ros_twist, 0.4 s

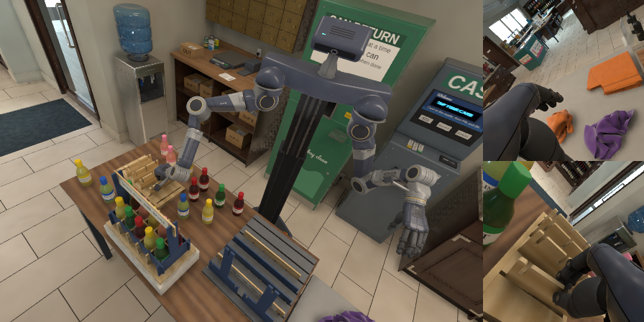R 357 -581 74, -20 -15 -97, -30 -93 20, 0, tips 15 39 125, 23 54 125, 7 54 125, -10 43 56, -22 42 51. L 424 409 347, 24 1 -97, -97 -4 -24, 96, tips 15 12 123, 21 -106 124, 4 -106 125, -13 -107 122, -28 -104 102. Base. Camera 1028 -67 1013, -72 -14 -67, -33 93 15

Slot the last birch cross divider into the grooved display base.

right_twist: {linear: {x: -0.003, y: -0.017, z: 0.000}, angular: {x: 0.21, y: -0.07, z: -0.02}}
right_gripper: {position: 0.000}
right_thumb: {thumb_x: 0.000, thumb_y: 0.000, thumb_z: 0.000}
right_index: {index_x: 0.000, index_y: 0.000, index_z: 0.000}
right_middle: {middle_x: 0.000, middle_y: 0.000, middle_z: 0.000}
right_ring: {ring_x: 0.000, ring_y: 0.000, ring_z: 0.000}
right_little: {little_x: 0.000, little_y: 0.000, little_z: 0.000}
left_twist: {linear: {x: 0.000, y: 0.000, z: 0.000}, angular: {x: 0.00, y: 0.00, z: 0.00}}
left_gripper: {position: 0.096}
left_thumb: {thumb_x: 0.000, thumb_y: 0.000, thumb_z: 0.000}
left_index: {index_x: 0.000, index_y: 0.000, index_z: 0.000}
left_middle: {middle_x: 0.000, middle_y: 0.000, middle_z: 0.000}
left_ring: {ring_x: 0.000, ring_y: 0.000, ring_z: 0.000}
left_little: {little_x: 0.000, little_y: 0.000, little_z: 0.000}
cmd_vel: {linear: {x: 0.000, y: 0.000}, angular: {z: 0.000}}
